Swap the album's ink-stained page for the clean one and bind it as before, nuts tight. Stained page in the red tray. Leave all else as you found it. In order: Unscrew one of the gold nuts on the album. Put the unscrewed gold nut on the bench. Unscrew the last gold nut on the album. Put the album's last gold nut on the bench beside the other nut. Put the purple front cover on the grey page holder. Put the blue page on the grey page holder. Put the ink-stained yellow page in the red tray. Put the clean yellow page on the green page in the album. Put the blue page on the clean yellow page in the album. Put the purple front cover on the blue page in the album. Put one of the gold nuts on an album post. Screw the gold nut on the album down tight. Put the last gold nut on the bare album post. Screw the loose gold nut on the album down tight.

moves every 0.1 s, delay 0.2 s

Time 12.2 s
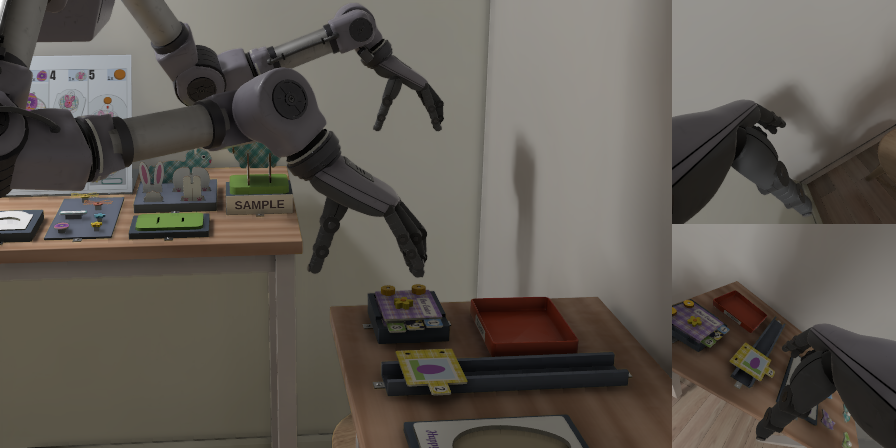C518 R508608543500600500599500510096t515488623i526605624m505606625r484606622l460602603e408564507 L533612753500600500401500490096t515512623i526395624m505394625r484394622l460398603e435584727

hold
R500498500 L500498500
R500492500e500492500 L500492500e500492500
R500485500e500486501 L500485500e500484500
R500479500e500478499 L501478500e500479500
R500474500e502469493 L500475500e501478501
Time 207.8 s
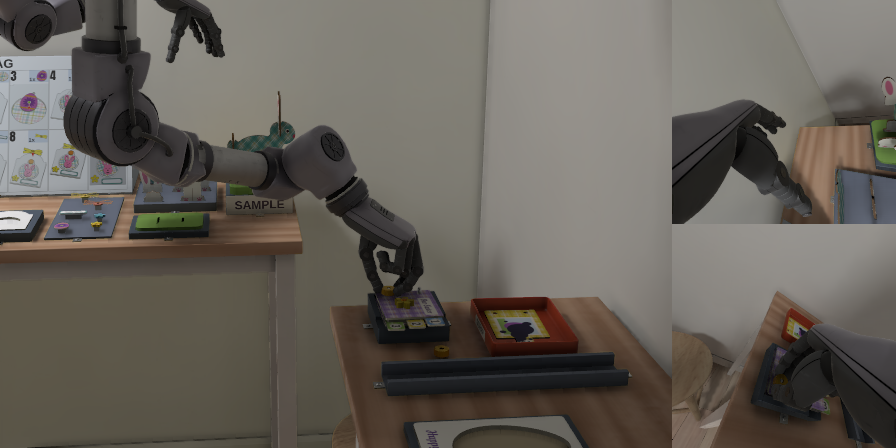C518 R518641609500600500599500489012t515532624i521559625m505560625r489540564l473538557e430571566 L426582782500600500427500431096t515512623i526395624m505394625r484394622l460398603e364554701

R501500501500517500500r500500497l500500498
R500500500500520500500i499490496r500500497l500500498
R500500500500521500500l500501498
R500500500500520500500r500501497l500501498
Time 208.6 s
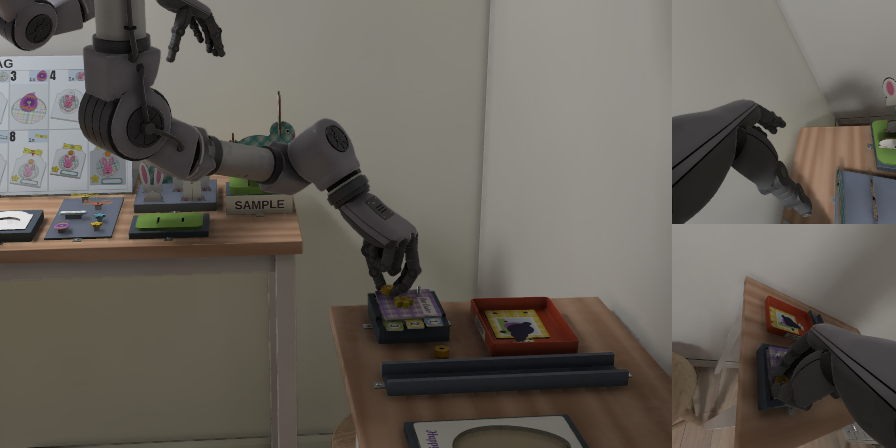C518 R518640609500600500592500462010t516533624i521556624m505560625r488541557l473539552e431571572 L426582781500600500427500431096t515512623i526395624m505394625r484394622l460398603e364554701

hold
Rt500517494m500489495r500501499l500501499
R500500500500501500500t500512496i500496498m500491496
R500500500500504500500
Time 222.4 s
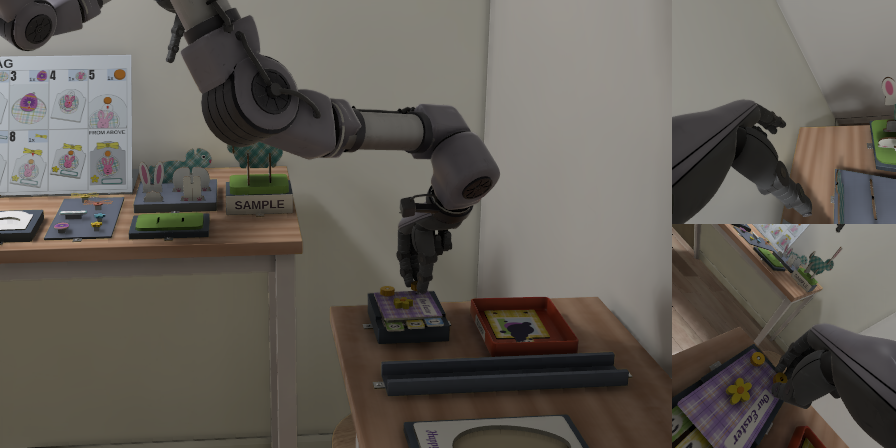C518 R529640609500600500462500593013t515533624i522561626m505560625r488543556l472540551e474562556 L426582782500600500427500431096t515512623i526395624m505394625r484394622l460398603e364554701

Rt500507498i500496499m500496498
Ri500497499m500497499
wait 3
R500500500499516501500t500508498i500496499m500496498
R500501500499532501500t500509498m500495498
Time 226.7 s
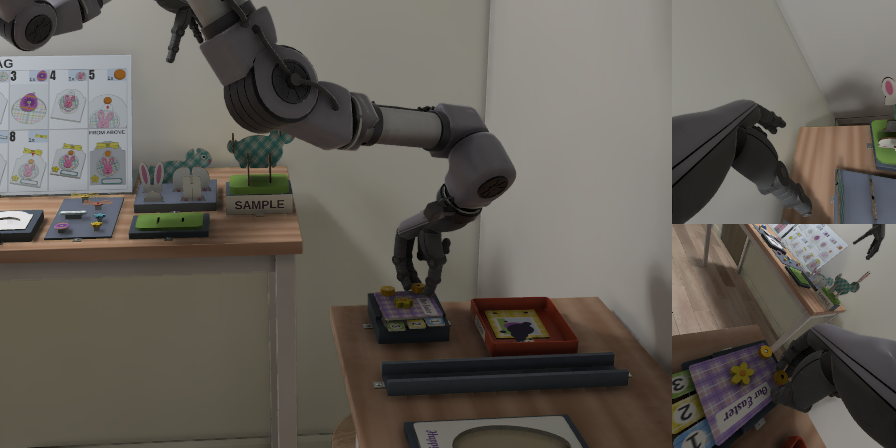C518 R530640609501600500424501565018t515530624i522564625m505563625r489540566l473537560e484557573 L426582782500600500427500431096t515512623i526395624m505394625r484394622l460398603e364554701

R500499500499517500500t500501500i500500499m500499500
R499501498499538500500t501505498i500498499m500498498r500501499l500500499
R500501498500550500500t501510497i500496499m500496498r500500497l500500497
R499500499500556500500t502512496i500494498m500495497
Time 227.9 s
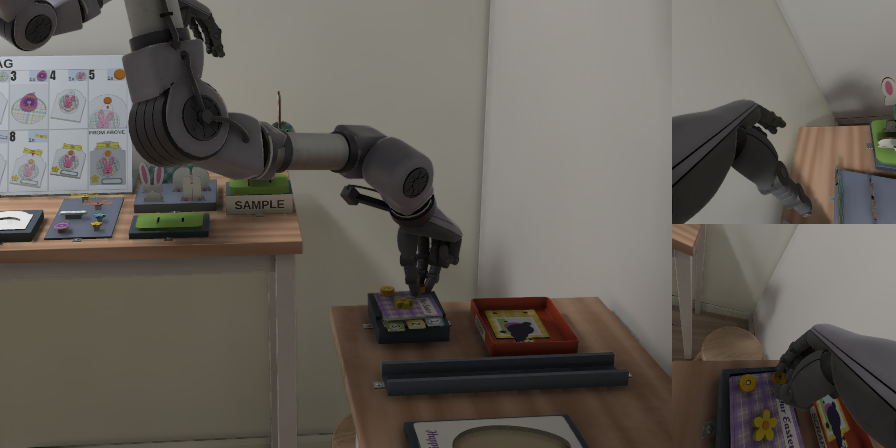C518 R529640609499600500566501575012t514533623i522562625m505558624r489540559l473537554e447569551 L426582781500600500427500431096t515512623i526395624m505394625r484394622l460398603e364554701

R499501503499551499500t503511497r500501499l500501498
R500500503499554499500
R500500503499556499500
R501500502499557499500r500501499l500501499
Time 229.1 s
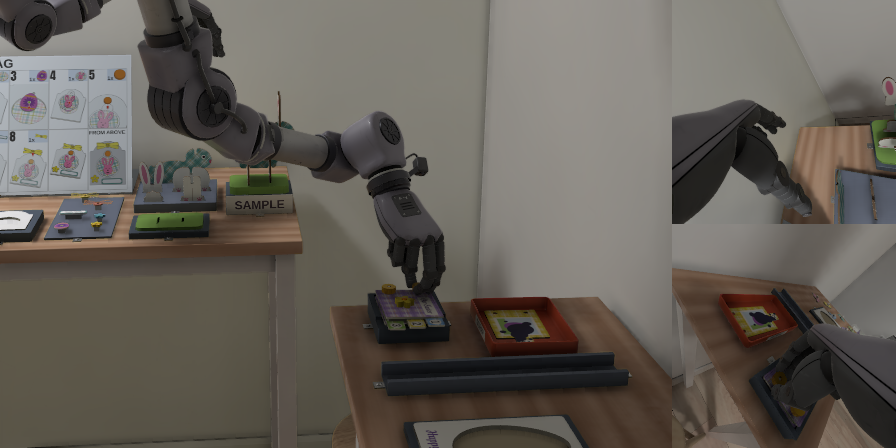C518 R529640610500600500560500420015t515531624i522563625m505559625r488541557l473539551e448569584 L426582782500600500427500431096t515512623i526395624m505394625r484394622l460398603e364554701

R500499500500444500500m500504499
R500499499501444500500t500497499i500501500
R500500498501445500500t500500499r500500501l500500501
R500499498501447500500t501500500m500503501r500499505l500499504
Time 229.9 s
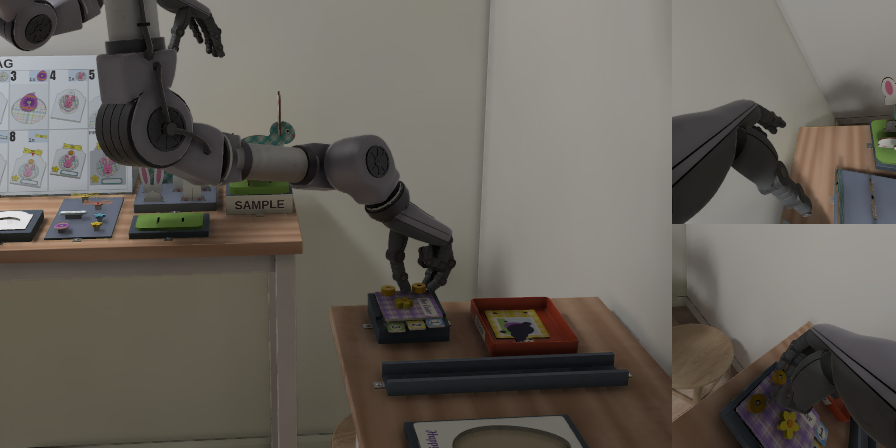C518 R529640610500600499581501559024t515527624i522566625m505566625r489540561l473538555e446569552 L426582782500600500427500431096t515512623i526395624m505394625r484394622l460398603e364554701

R501499500501447502500l500500502
R501499500501445502500
R501499501501444502500
R501499501501443502500t500502500i500499500
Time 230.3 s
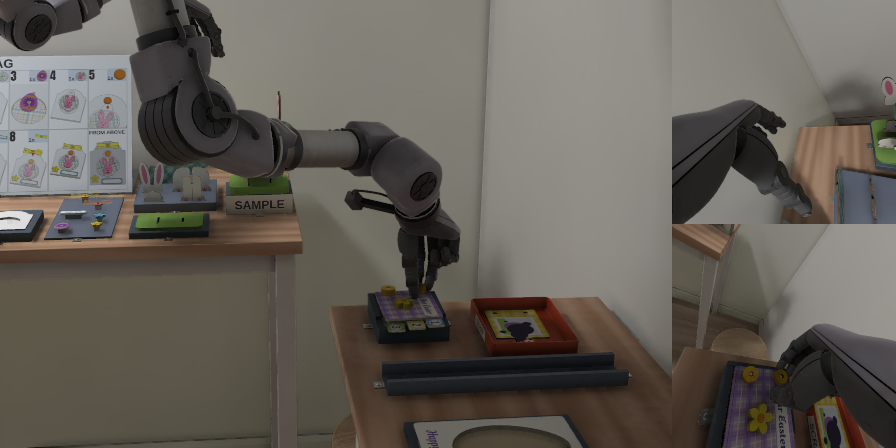C518 R529640609501600499518501598025t515527624i522567625m505566625r489540566l473538559e464564548 L426582781500600500427500431096t515512623i526395624m505394625r484394622l460398603e364554701

R501498501500444502500t500505500i500496500m500496500
R501498501500443502500t500505500i500495500
R500498501500452502500t500505500i500495500m500495500
R499498501499462502500t500505500i500500499m500501500
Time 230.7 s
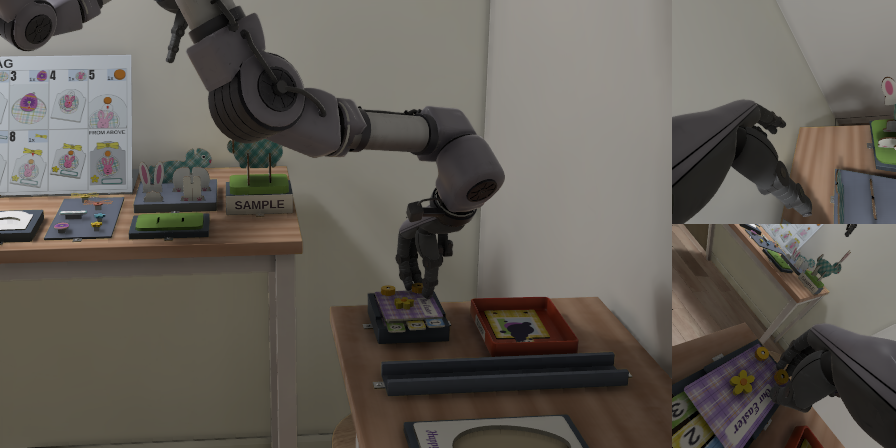C518 R530640609502600500439501579021t515530625i522566625m505565625r489541566l473538559e481559568 L426582781500600500427500431096t515512623i526395624m505394625r484394622l460398603e364554701

R499498500499477502500t500503499i500498499m500499499
R500498500499490501500t501507498i500496499m500497499r500500498l500500498
R499499499t501509497i499494499m500494498r500500497
Rl500500497
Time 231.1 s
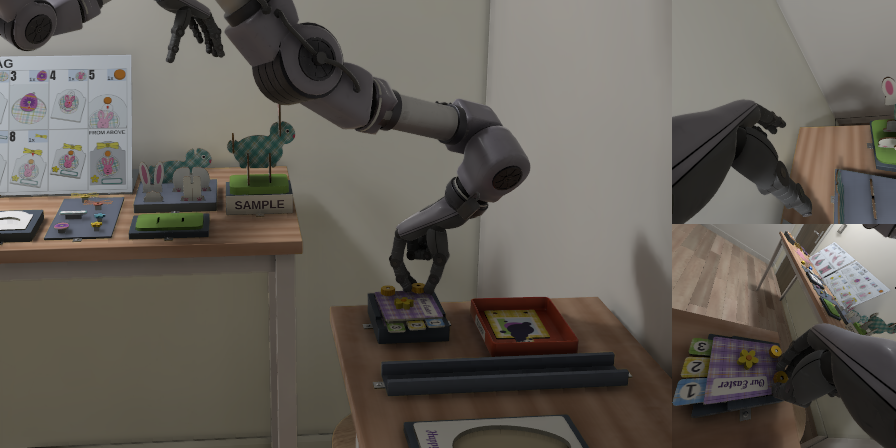C518 R530640610500600501410500543016t515534624i522565625m505564625r489541566l473538559e487554581 L426582782500600500427500431096t515512623i526395624m505394625r484394622l460398603e364554701

Rt501509497i499494499m500494498r500500497
Rt500508498r500500497l500500498
Rl500500498
Rm500495498r500501497l500500498
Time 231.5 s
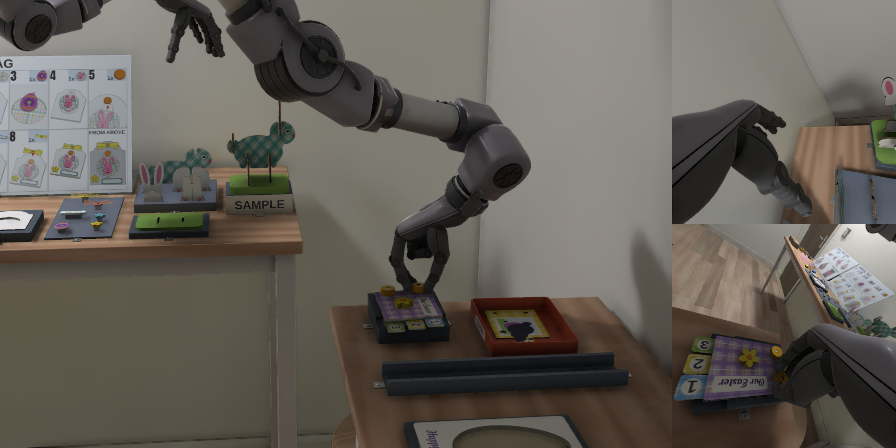C518 R530640609500600500409500542013t515534624i522563625m505562625r489541562l473538556e487554581 L426582782500600500427500431096t515512623i526395624m505394625r484394622l460398603e364554701

Rt501509497i500496498l500501498
hold
Ri500496499m500496499r500501498l500501498
hold
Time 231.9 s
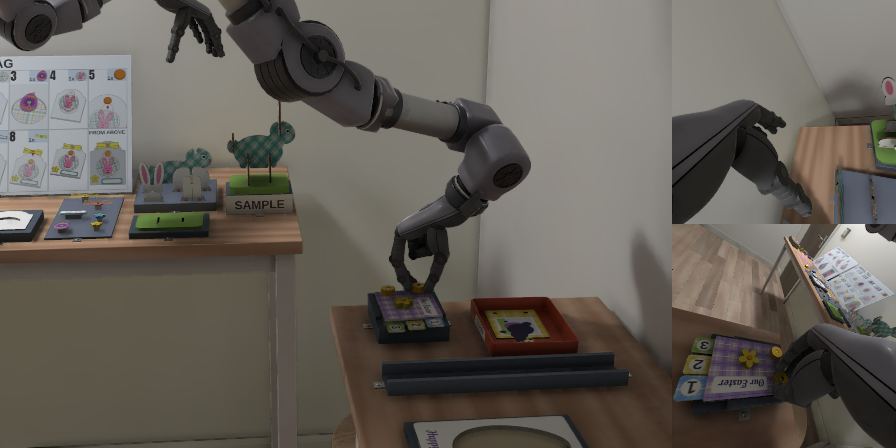C518 R530640609500600500409500542013t515534624i522563625m505562625r488542558l473538553e487554581 L426582782500600500427500431096t515512623i526395624m505394625r484394622l460398603e364554701

hold
Rm500495498r500501499l500501499
R500500500500503500500
R500500500500515500500
R500501499500528500500
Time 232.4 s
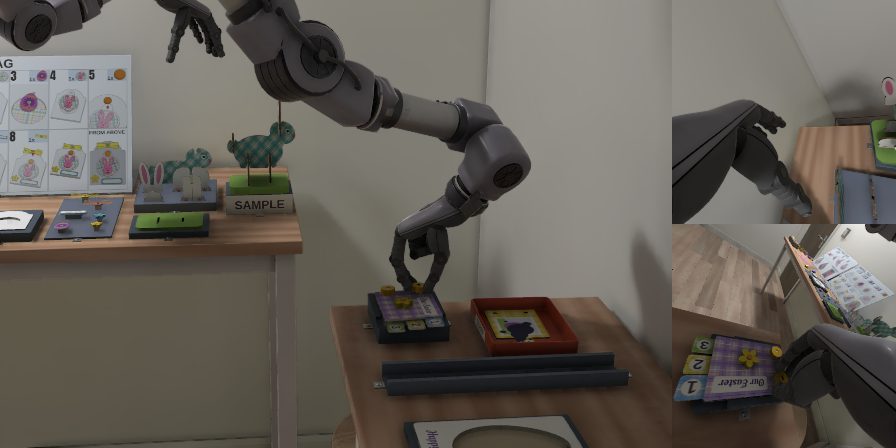C518 R530640610500600500410500544013t515534624i522563625m505562625r488543556l472540551e487554580 L426582782500600500427500431096t515512623i526395624m505394625r484394622l460398603e364554701

R500501499500542500500
R499501499500551500500t501510497i500494498m500494498l500501500
R499501499500557500500t502511497i499493498
R499500500500556499500t502512496m500494497
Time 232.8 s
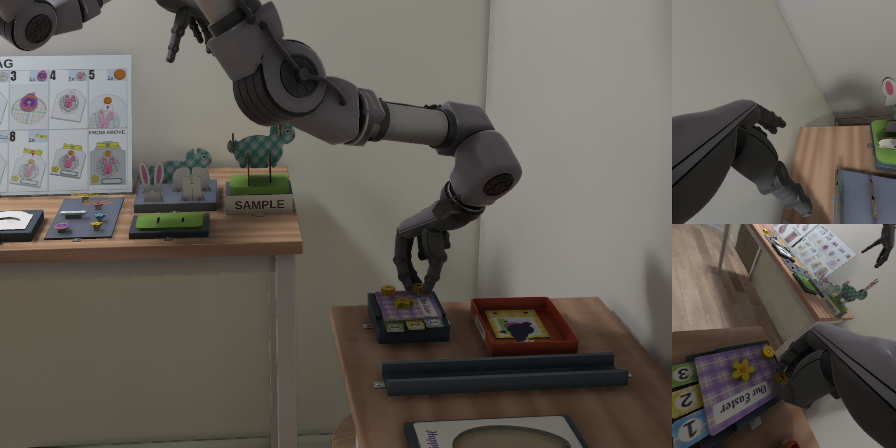C518 R530640609500600499448501586013t514534624i522563625m505562625r488543556l472540551e478561562 L426582782500600500427500431096t515512623i526395624m505394625r484394622l460398603e364554701

R499500500501556499500
R499500500501556499500
R499500500501554499500
R499500501500552499500
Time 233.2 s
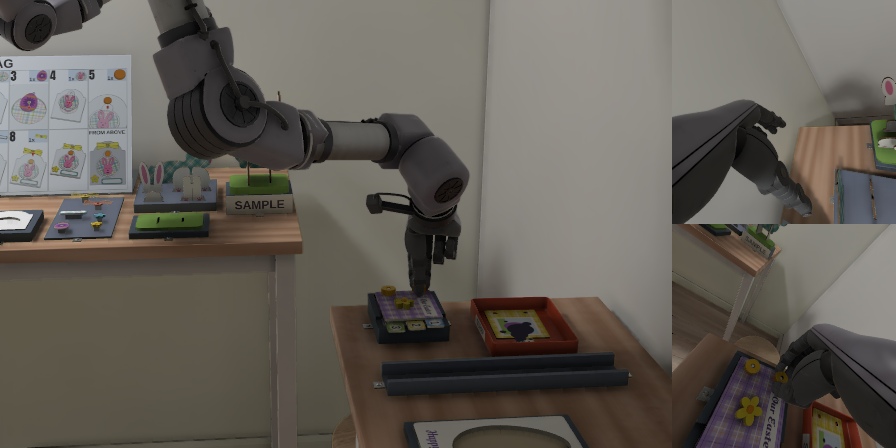C518 R529640609499600499528501596012t515535624i522563625m505562625r488543556l472541551e460565548 L426582782500600500427500431096t515512623i526395624m505394625r484394622l460398603e364554701

R500500501500551499500
R500500501499550498500
R500500501499550498500
R500500501499552499500
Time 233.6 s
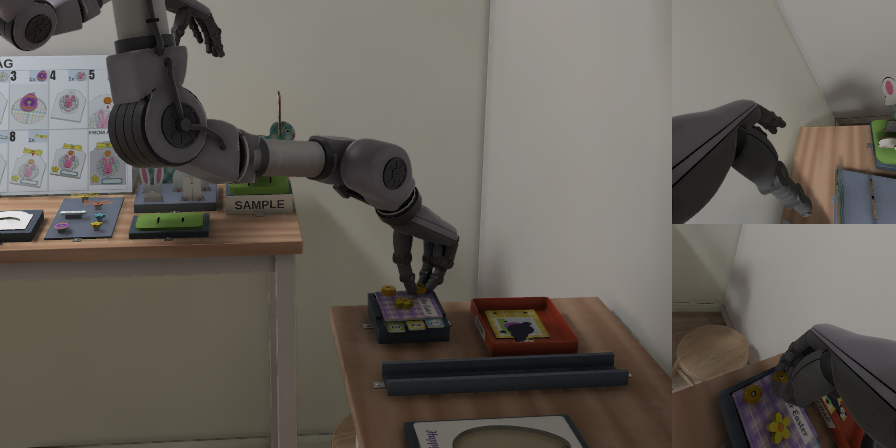C518 R529640610499600500586501551013t515535624i522563625m505561624r488543556l472541551e443570555 L426582782500600500427500431096t515512623i526395624m505394625r484394622l460398603e364554701

R501500501499554499500
R501500501499555499500
R501500501499555500500
R501500500499557500500
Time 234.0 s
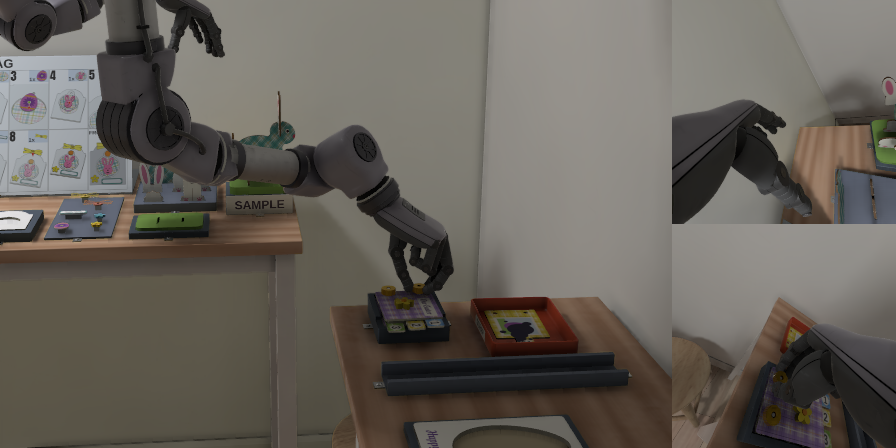C518 R529640610499600501597501475013t515534624i522563625m505561624r488543556l472541551e440571571 L426582782500600500427500431096t515512623i526395624m505394625r484394622l460398603e364554701

R502499500498551500500t501506498i500496499m500497499
R501499500498541500500t500501500i500501500m500501500
R501499500499520500500t501500500
R500500500500493501500t501500500i500501500m500501500
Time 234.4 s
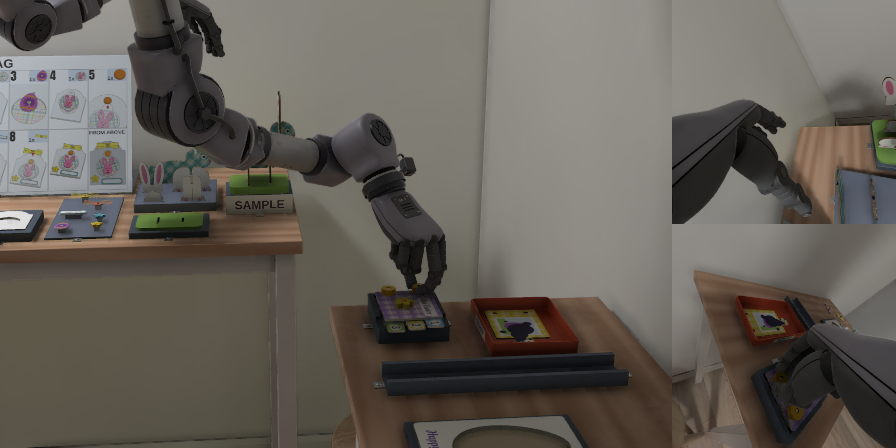C518 R529640610500600500555500417014t515533624i522562625m505561624r488543556l472541551e451568587 L426582782500600500427500431096t515512623i526395624m505394625r484394622l460398603e364554701

R499501499500469501500t500500499i500501500m500501500
R499501499500454500500t500499500i500502500
R499500499500446500500t499497500i500504500m500504500
R499500498501444500500t499497500m500503500
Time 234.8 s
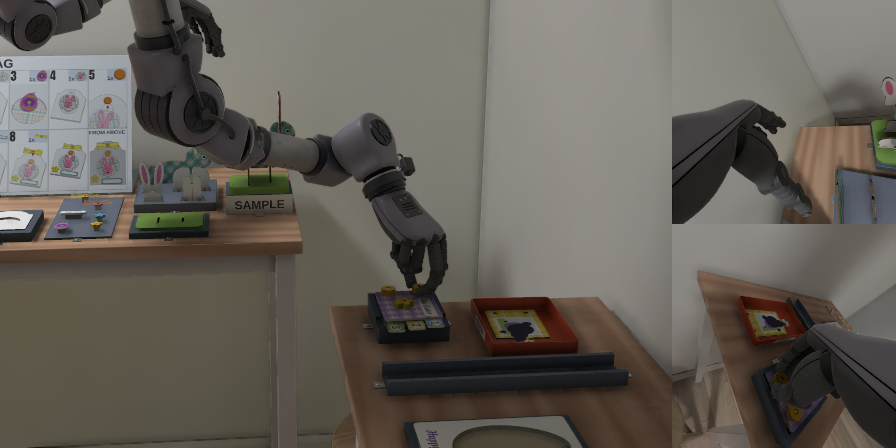C518 R529640610500600500580500440017t515532624i522564625m505563625r488543556l472541551e445570580 L426582782500600500427500431096t515512623i526395624m505394625r484394622l460398603e364554701

R500500499501443500500t500497500i500502500m500502500r500499503l500499502
R500499499501445500500t500498500r500499505l501498505
R500499499501445500500t500498500r500499505l501498506
R500499499501448500500r500499505l500498505
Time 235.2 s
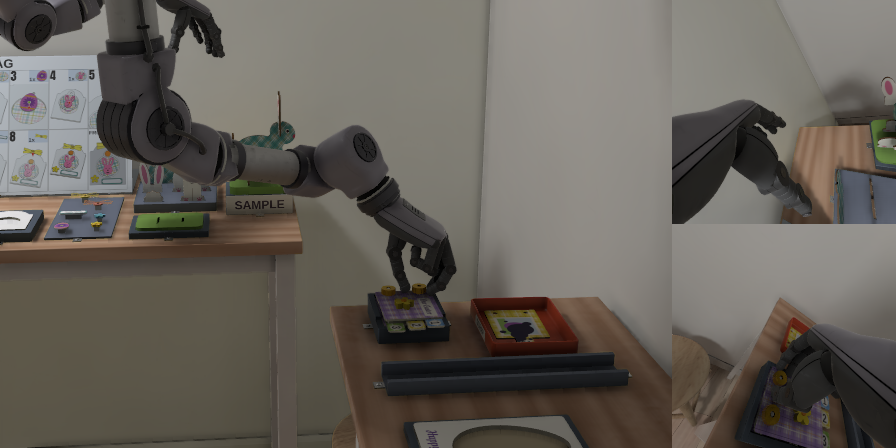C518 R529640610499600499599501517023t515528624i522567625m505566625r488542559l472539553e440571563 L426582782500600500427500431096t515512623i526395624m505394625r484394622l460398603e364554701

R501499500502449500500m500501501r500499504l500499503
R501499500502450500500r500498504l500500502
R501498499501449500500
R501499500501447501500l500500501
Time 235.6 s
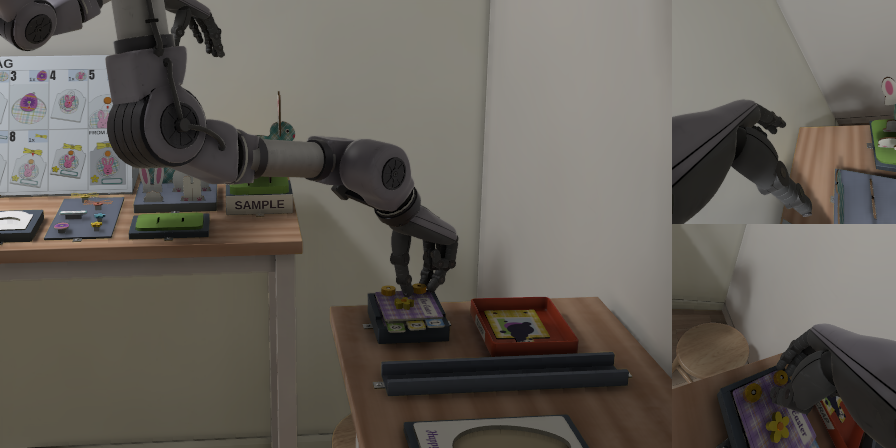C518 R529641609500600499560501580025t515527624i522567625m505567626r489541565l473538559e450568549 L426582782500600500427500431096t515512623i526395624m505394625r484394622l460398603e364554701

R502499501501443502500
R502498501501443502500
R501498501501442501500i500498500m500498500
R501499501501443501500t500504501i500495500m500495500
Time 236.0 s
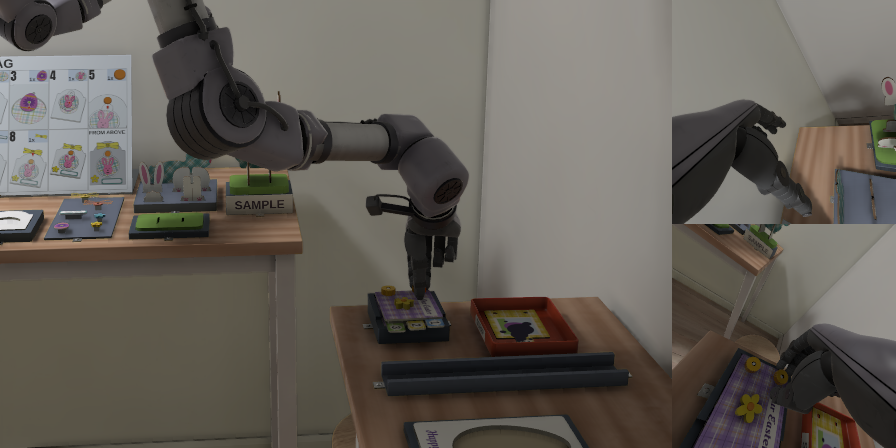C518 R530641609500600498485502599025t515527624i522567625m505567626r489540566l473538559e469563552 L426582781500600500427500431096t515512623i526395624m505394625r484394622l460398603e364554701

R501499502501445502500i499495500m500494500
R500498502500452502500t500504500i500499500m500499500
R499498501500464501500t500506499
R499499499500491501500i500496499m500497499
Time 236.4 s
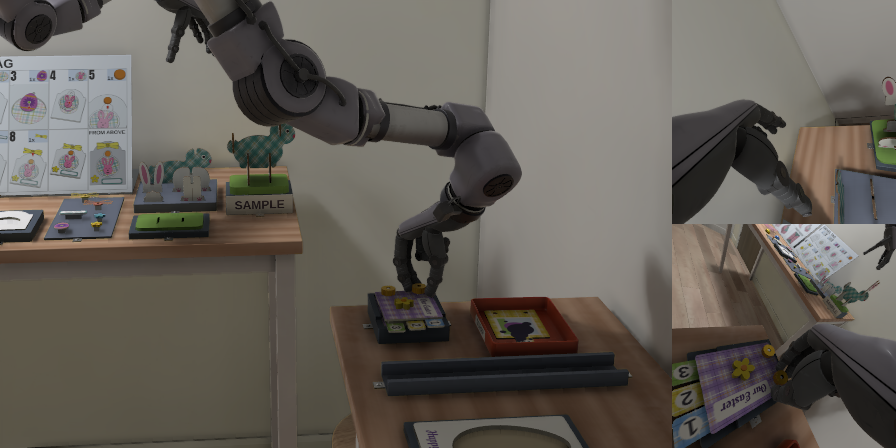C518 R530640610500600500419500559018t515531625i522565626m505563626r489540566l473538559e484557574 L426582782500600500427500431096t515512623i526395624m505394625r484394622l460398603e364554701

R500499500499517501500t501510497i499493498m500493498r500500498l500500498
R499501498499538500500t502513496i499491498m500491497r500500497
R499501499500550500500m500493497l500500497
R499501499500555500500i499492498m500493497r500500497
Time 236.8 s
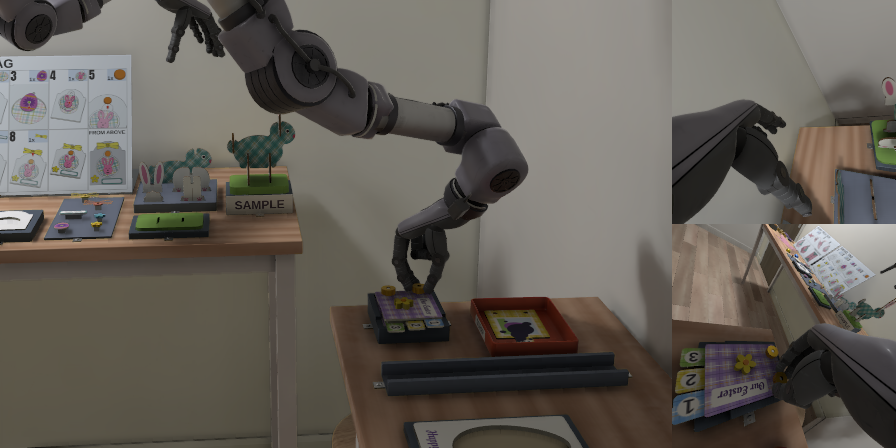C518 R530640609500600499429501571013t515534624i522563625m505562625r489540564l473538558e482559569 L426582782500600500427500431096t515512623i526395624m505394625r484394622l460398603e364554701

R499501499500557500500r500500497l500500498
R498500500501557499500l500500498
R498500500501557499500t501512496r500500497l500500498
R499501500501556499500
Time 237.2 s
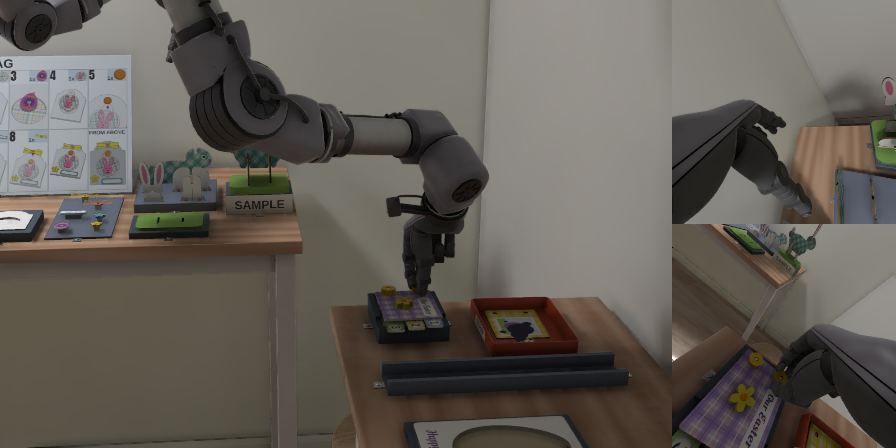C518 R529640609499600499503501600012t515534624i522563626m505561625r489540561l473538555e465564550 L426582782500600500427500431096t515512623i526395624m505394625r484394622l460398603e364554701

R499501501500553499500r500501497l500501498
R499500501500550499500
R499500501500550499500
R500501501499550499500r500501499l500501498
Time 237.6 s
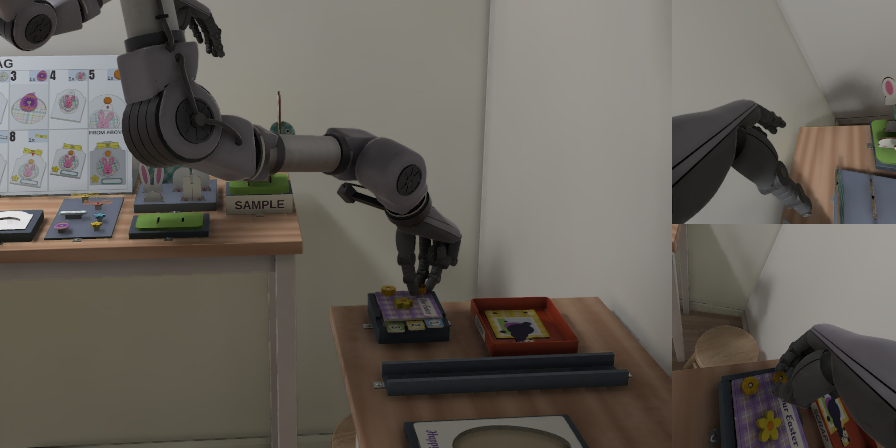C518 R529640610498600500573501568012t515534624i522562626m505561625r488541557l473538553e447569551 L426582782500600500427500431096t515512623i526395624m505394625r484394622l460398603e364554701

R500501501499552499500
R500500501499554499500
R501500501499555499500m500494498r500502499l500501499
R501501501499556499500
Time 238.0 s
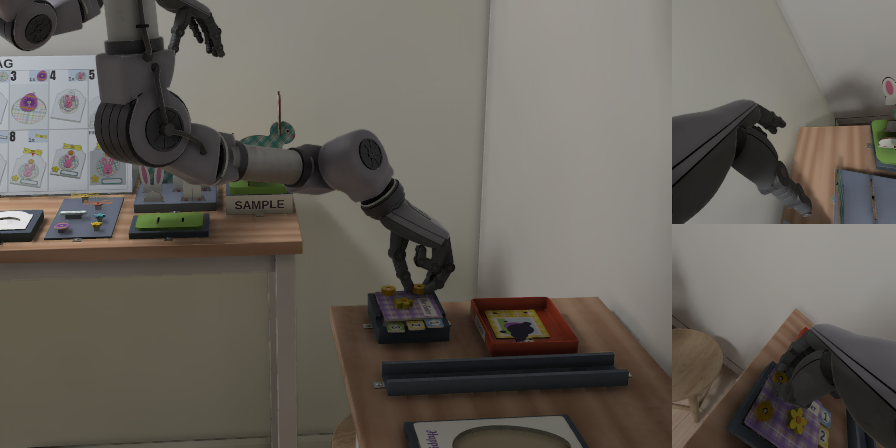C518 R529640610499600500600501499012t515534624i522562625m505561625r488542556l472539551e440571565 L426582782500600500427500431096t515512623i526395624m505394625r484394622l460398603e364554701

R501500501499556499500
R501500501499553500500t501508498i500496499m500497499
R501500500499545500500t500502500i500499500m500499500r500499500
R501500500499526501500t501500500i500501500m500501500
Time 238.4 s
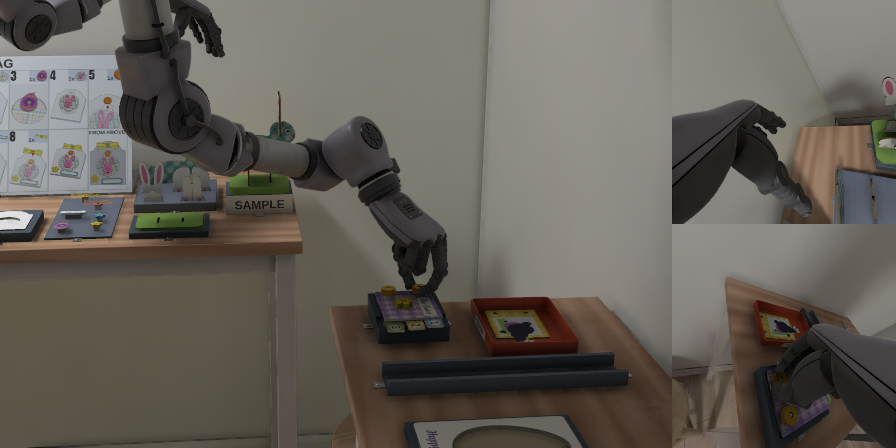C518 R529640610500600501568501427013t515533624i522562625m505561625r488543555l472540551e447569583 L426582782500600500427500431096t515512623i526395624m505394625r484394622l460398603e364554701

R500500500499498501500t501500500
R499500500499473501500t501500500i500502500m500501500
R498501499500456500500t500500499m500501499
R499501499501448500500t500496499i500505500m500504499
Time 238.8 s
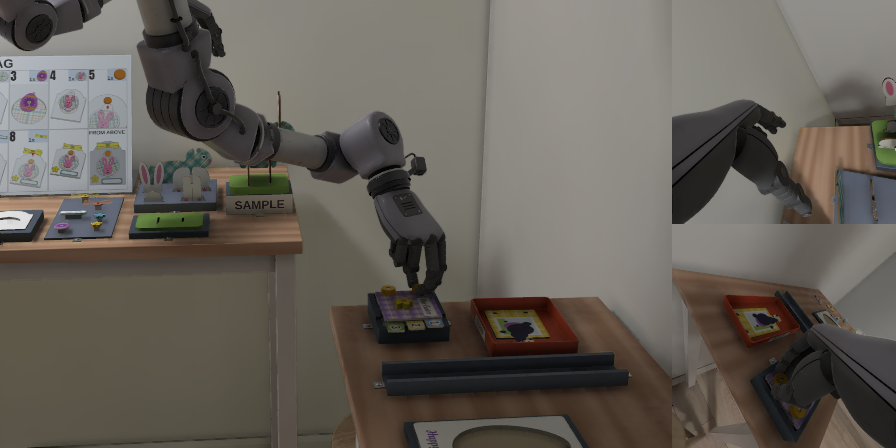C518 R529640610499600499566500425016t515532625i522563626m505562625r488542556l472540551e448569585 L426582782500600500427500431096t515512623i526395624m505394625r484394622l460398603e364554701

R499500499501444500500m500504500
R500499499501444500500t500496500i500502500r500499502l500499502
R500499499501444500500r500499505l500499504
R500499499501445500500r500498506l500499504
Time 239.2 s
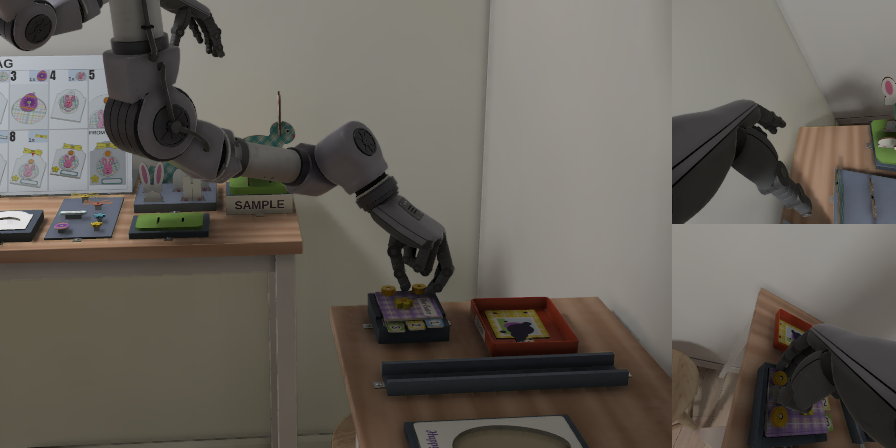C518 R529641610499600499600501493024t515528624i522568626m505566625r488542556l472540551e440571567 L426582782500600500427500431096t515512623i526395624m505394625r484394622l460398603e364554701

R501499499501449499500r500499506l500499505
R501499500501451500500r500499504l500499504
R501499500501450500500r500500503l500499503
R501499500502448501500r500500502l500499502
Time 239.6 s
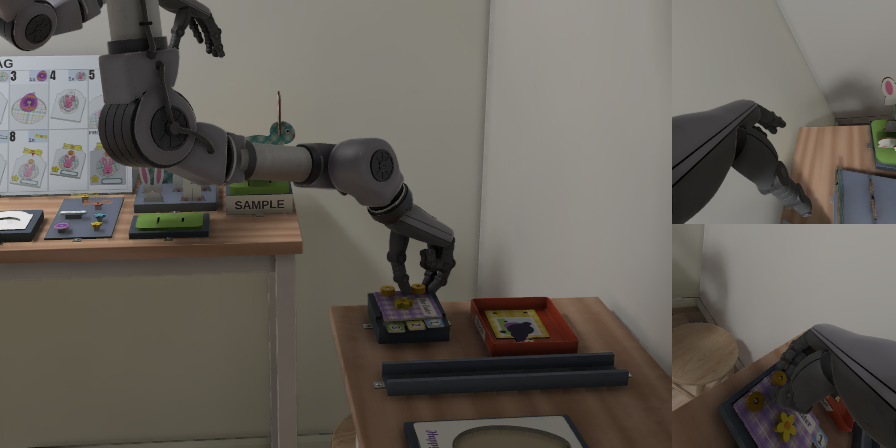C518 R529641609500600498577501564025t515527624i522567626m505567625r489540563l473538557e445569553 L426582782500600500427500431096t515512623i526395624m505394625r484394622l460398603e364554701

R501499500501446501500
R501498500501444501500r500500501
R501498501501443501500
R502498501501443502500t500499500i500498499r500500501l500500501
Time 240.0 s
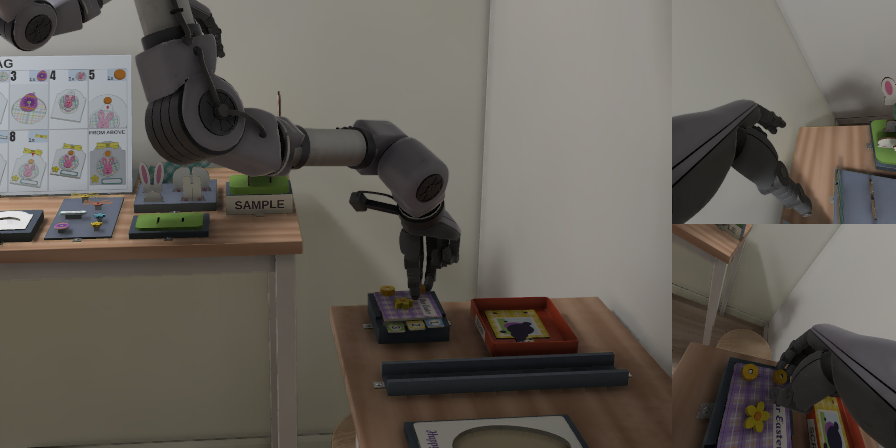C518 R529641609501600498509502600025t515527624i522567626m505566625r489540565l473537559e463564549 L426582782500600500427500431096t515512623i526395624m505394625r484394622l460398603e364554701

R502499501501442502500t500503501i500495500m500496500
R501499502501444502500i500499500m500495500
R500498502501451501500t500504500m500495500
R500498501500460501500t500505500m500499500
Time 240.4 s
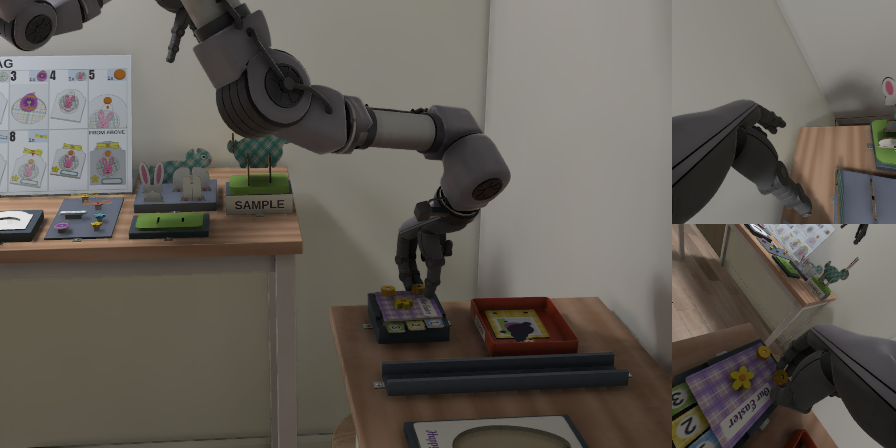C518 R530641609501600499433501574021t515529625i522565626m505564625r489540566l473537560e481559567 L426582782500600500427500431096t515512623i526395624m505394625r484394622l460398603e364554701

R499498500500474501500t500502500i500498500m500499500
Rt500506498i500495499m500496498r500500499l500500499
Rt501511496i499492498m500493497r500500497l500500497
R500500500
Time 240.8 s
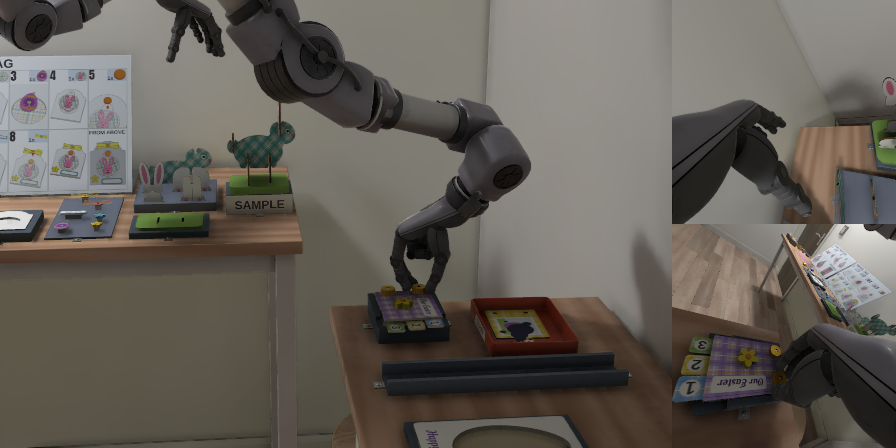C518 R530640610500600501410500543016t515533624i522564625m505562626r489540566l473537560e487554580 L426582782500600500427500431096t515512623i526395624m505394625r484394622l460398603e364554701

Rt501508498i500496499m500495498r500500497l500500497
R500500500499509500500r500500497l500500498
R500501500499522500500l500500498
R500501498500537500500r500500497l500500498
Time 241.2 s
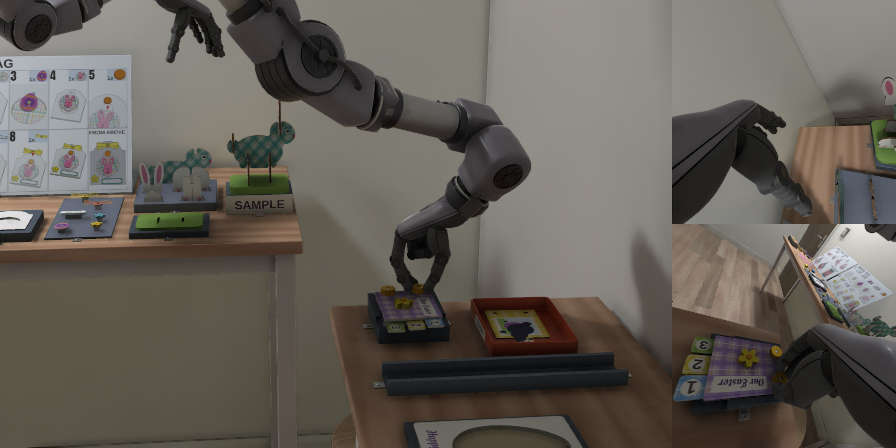C518 R530640610500600500412500547013t515534624i522563625m505561625r489540562l473537556e487555579 L426582782500600500427500431096t515512623i526395624m505394625r484394622l460398603e364554701

R499501498500549500500t501510497i500495499m500494498l500501498
R499501499500555499500t501511497m500493498r500501497l500501498
R499501499501557499500t501511496i499494498l500501498
R499501499501556499500r500501498l500501498
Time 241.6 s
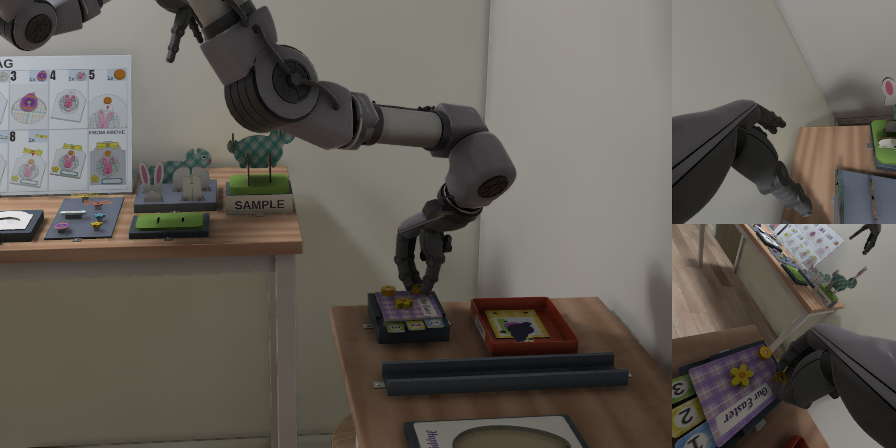C518 R530640609500600498459502591013t515534624i522563625m505561625r488541559l473538553e475562559 L426582782500600500427500431096t515512623i526395624m505394625r484394622l460398603e364554701

R499501500501556499500m500493497r500501498
R499501500501555499500l500501499
R499500500501553499500
R499500501500551499500
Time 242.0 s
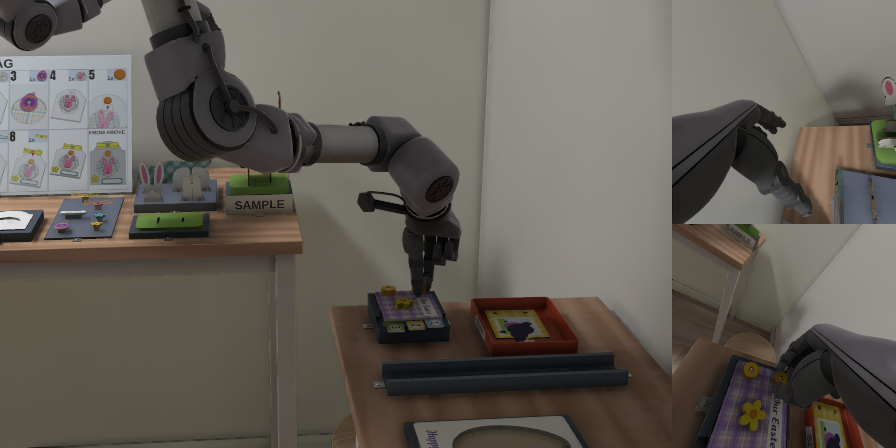C518 R529640609499600499540501592012t515534623i522563625m505561625r488542556l472539551e456566548 L426582782500600500427500431096t515512623i526395624m505394625r484394622l460398603e364554701

R499501501499550499500
R500501501499550499500
R500500501499552499500
R500500501499553499500
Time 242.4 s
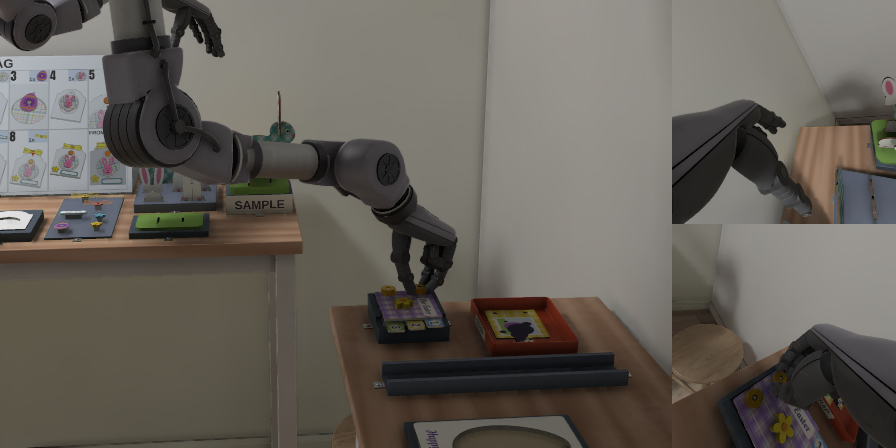C518 R529640610498600500591501541012t515534623i522563625m505561625r488542556l472540551e442570557 L426582782500600500427500431096t515512623i526395624m505394625r484394622l460398603e364554701

R500501501499556499500
R501501501499556499500
R501500501498557499500
R501500501498553500500t501508498i500496499m500496499r500501500
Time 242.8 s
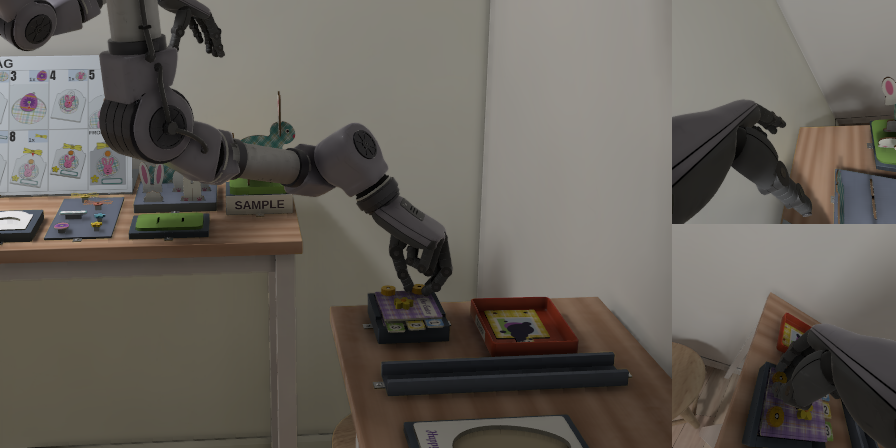C518 R529641610499600501593501463013t515534623i522562625m505560625r488542556l472540551e441571574 L426582782500600500427500431096t515512623i526395624m505394625r484394622l460398603e364554701

R501500500499545500500t500503500i500499500m500499500r500501500
R501500500499531500500t501500500i500501500m500501500r500499500
R500500500499504501500t500500499r500499500
R500500500500479501500i500502500m500501499
